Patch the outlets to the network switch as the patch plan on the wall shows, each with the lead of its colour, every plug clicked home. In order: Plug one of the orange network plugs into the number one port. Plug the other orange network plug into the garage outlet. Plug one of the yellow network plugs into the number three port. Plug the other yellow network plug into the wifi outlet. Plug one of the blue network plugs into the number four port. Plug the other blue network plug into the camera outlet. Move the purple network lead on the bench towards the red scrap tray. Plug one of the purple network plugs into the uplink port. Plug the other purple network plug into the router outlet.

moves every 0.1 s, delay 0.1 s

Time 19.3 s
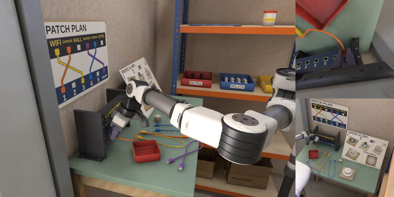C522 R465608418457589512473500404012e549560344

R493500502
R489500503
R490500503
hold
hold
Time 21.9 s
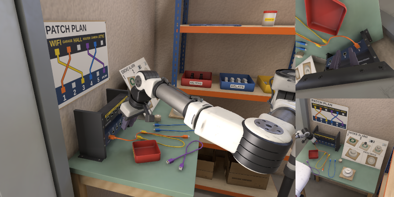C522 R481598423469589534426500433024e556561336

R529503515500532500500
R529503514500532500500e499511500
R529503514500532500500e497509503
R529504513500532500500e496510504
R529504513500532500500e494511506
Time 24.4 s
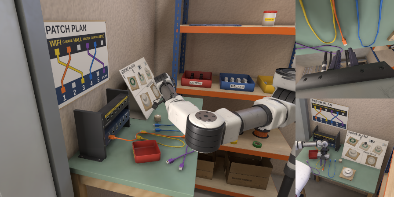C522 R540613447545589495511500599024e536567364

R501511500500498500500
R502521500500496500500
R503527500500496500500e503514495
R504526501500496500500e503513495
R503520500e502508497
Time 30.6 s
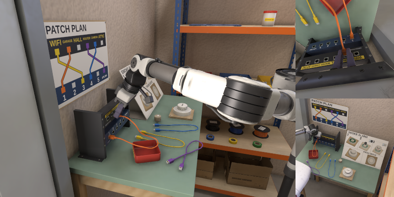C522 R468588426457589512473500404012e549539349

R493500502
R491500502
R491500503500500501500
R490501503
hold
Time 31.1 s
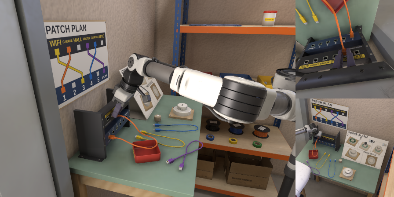C522 R466588427458590512473500404012e547540351

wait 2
R495501501
R498501500e503496498
R500500500e503496498
R502500499
hold
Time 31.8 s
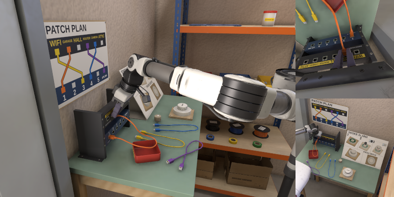C522 R466588427457589512473500404012e548539351

hold
R502500499500500500512
hold
hold
hold
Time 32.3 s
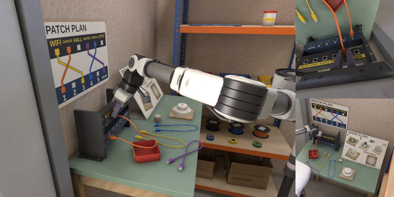C522 R466588427456589512473500404013e548539350

hold
hold
R501499500
R505489499
R511478499500501500500
R520472504500502500500
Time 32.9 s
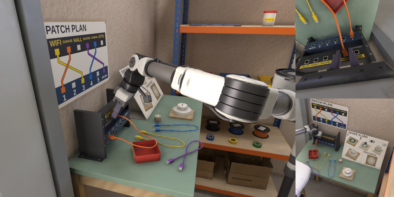C522 R467587427456589512473500404024e549538350

R527476512500503500500e505493497
R531497522500504500500e497507500
R530522529500505499500e492515503
R525543528500505499500e490519504
R520552522500505499500e491520503
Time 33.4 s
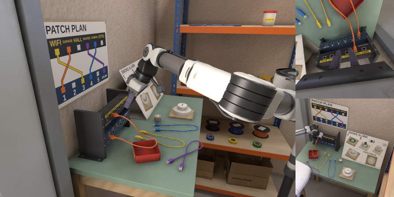C522 R480582434457589514468500405024e550538349

R517555517500505500500e491524502
R514554515500505500500e491525503
R511546512500504500500e492522504
R509535509500503499500e494516504
R506519505
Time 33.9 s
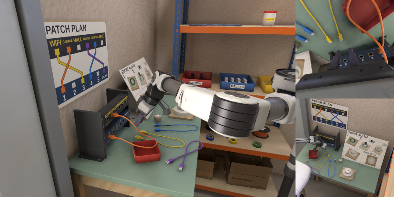C522 R488608444459589518460500408024e545549350

hold
hold
hold
R499511500
R499522500500499501500
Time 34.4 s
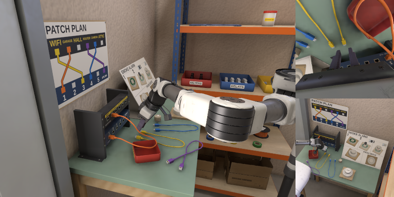C522 R489613445459590518459500409024e545552351

R499528500
R499526500500499500500
R499520500e498509501
R500514500e498504503
R500506500
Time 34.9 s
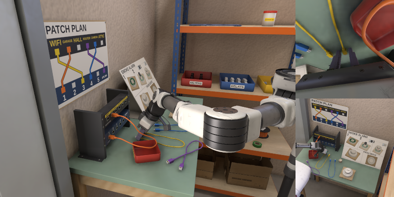C522 R489626445459589518460500408024e543558352

hold
hold
R501503500500500500476
hold
hold
hold
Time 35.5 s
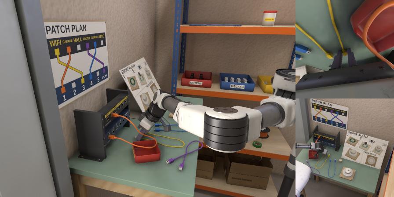C522 R489626445458589518461500408013e543558351

R500503501
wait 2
R500490501
R499476501
R498461501500499500500e502479501
R497454501500497500500e502474503
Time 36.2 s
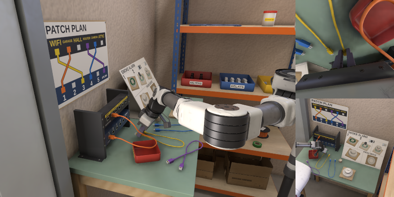C522 R488620445458589518461500408012e543557351

R495450498500496500500e504473501
R492453493500495500500e506476499
R489473479500494500500e510487490
R488496470500493500500e511499485
R485514472500494500500e507508488
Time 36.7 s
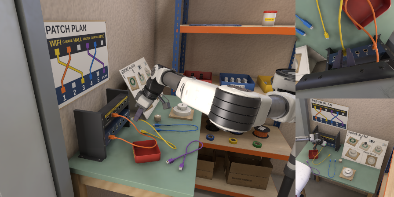C522 R485601438457589514470500405012e547546349

R482520484500496500500e501511495
R480519493
R482514498
R489508499
R496503500
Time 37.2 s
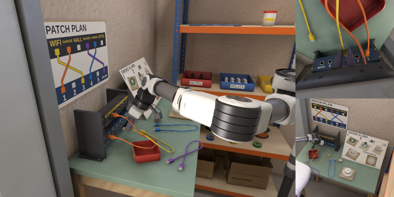C522 R476608433457589512473500404012e547550349

R499500500
hold
R499500500
R495499502
R491499503
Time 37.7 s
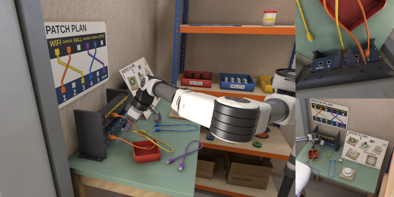C522 R476609433456589512473500404012e546551349

R490499504
R492500503
R493500502
R494500501
R494500502
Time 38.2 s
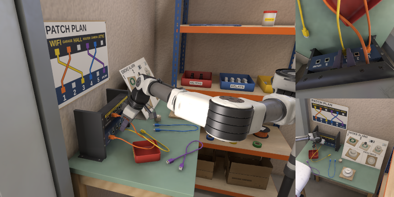C522 R471608435457589512473500404012e544552351

R495500502
R493500502e498496504
R491500503e497498505
R490500503
R489500503
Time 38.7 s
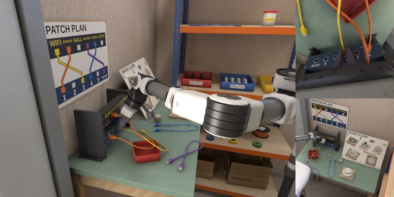C522 R470608435458590512473500404012e543551353

hold
hold
R495500501
R497500501
R499500500
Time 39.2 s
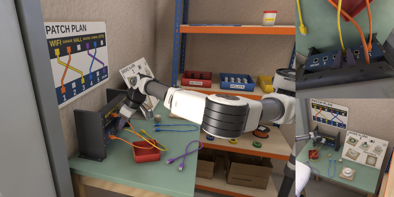C522 R469608436458590512473500404012e542551354

R501500499
R502500499
hold
hold
R502500500500500500512
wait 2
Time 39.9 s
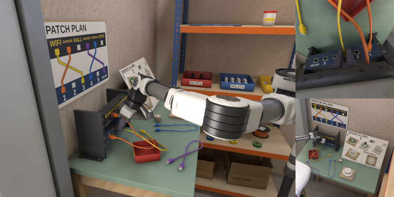C522 R469608436456589512473500404012e543552353

hold
hold
R500500499
R500498499
R506487498
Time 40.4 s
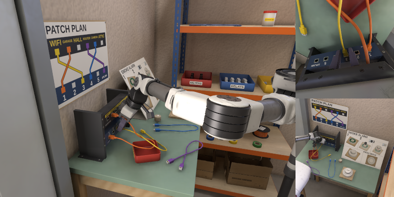C522 R469608435456589512473500404024e543552353

R512475498500502500500e507486494
R517463502500505500500e509481493
R520457509500509500500e508479496
R524455520500514500500e505481501
R527461530500519499500e500486506
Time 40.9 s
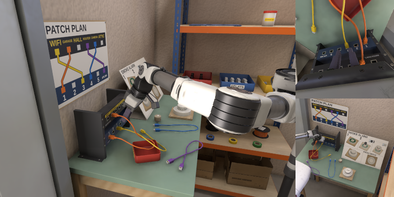C522 R476595436457589515467500406024e546545350

R528493535500523499500e495503506
R526528533500524499500e491521504
R522554527500522500500e490533503
R518559522500519500500e491534503
R514552517500515500500e493530503
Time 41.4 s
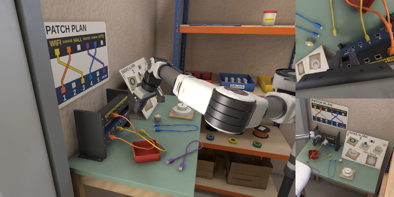C522 R489599453467589530432500426024e543552353

R511539512500511500500e495523503
R506522506500506500500e498512501
hold
hold
R500499500
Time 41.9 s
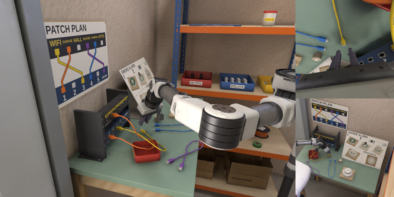C522 R493613457471589534423500436024e542558354

R500502500500500500497
R500511502498502503500
R501522503497503505500
R501527502497503505500
R500525500
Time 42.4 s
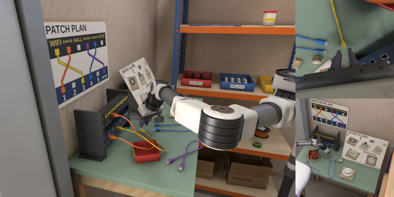C522 R493617458469589533422496438021e541559354

R499519499
R499512499e499503502
R499506499
hold
hold
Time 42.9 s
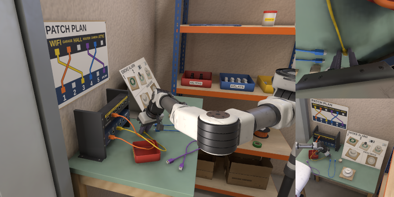C522 R493625458467589532421493439021e541563355

R500503500499500500479
hold
hold
hold
hold
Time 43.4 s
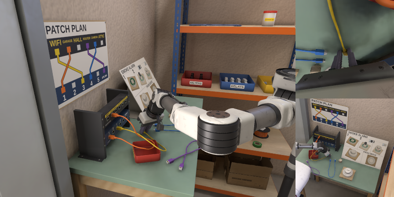C522 R493625458467589532421493440014e541563355

hold
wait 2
R502488501500498500500
R505473502500497500500
R507457500500494499500e502475500
R506449495501491499500e505471497
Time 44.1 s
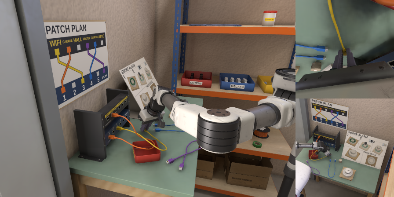C522 R494621458467589532422493438012e541560355

R503444490501489499500e508469494
R501443486502487498500e510469494
R498445479502485498500e513471491
R494450470502484498500e517475485
R488461458502484499500e521482480
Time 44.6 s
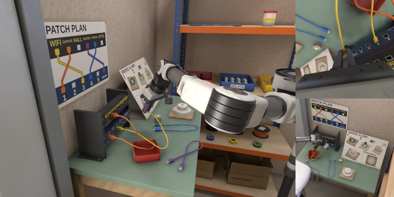C522 R495591451462589526438497421012e547543350

R483473450501484499500e523490475
R480484446501485499500e523497475
R477492447501486499500e521500477
R474499451501487500500e517503482
R471505457500488500500e510504489
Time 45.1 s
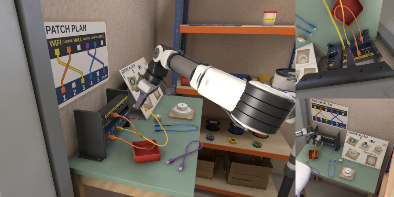C522 R488580428459589518459500409012e556541341

R471512472500491500500
R471516486500494500500
R475518498500496500500
R480516503
R489510504
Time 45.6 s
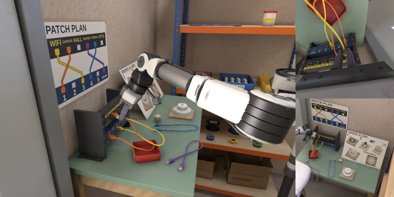C522 R474586415457589513473501404012e556545340

hold
R500500500
hold
R500500500
R496500502
